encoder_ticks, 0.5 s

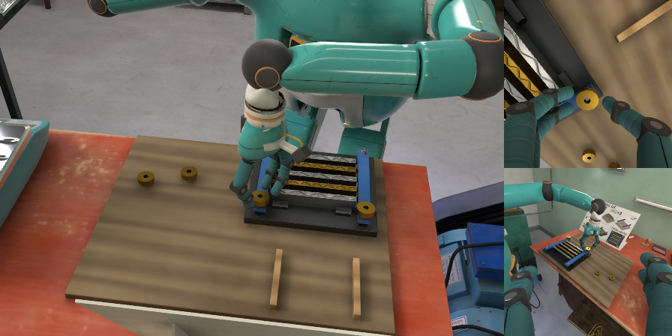R joints 21 66 95 143 -45 86 -88, 247 -266 317, 63 71 -32, 78 -58 23, 126, tips 0 -75 146, 12 74 147, -12 74 147. L joints 124 44 -79 87 -80 89 49, 536 25 71, -1 -1 -100, 93 -36 0, 36, tips 0 27 146, 12 -26 146, -12 -26 147. Torso joints 347. Base. Camera 1238 272 725, -73 -27 -63, -38 93 3
2288,2801,3127,3680,1539,3022,1048,126,0,-75,146,12,74,147,-12,74,147,3461,2548,1147,3035,1139,3063,2607,36,0,27,146,12,-26,146,-12,-26,147,347,0,0,2048

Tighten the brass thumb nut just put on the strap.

2288,2800,3127,3681,1539,3023,1047,126,0,-75,146,12,74,147,-12,74,147,3479,2554,1104,3042,1157,3029,3225,22,0,19,146,12,-19,146,-12,-17,147,348,0,0,2048
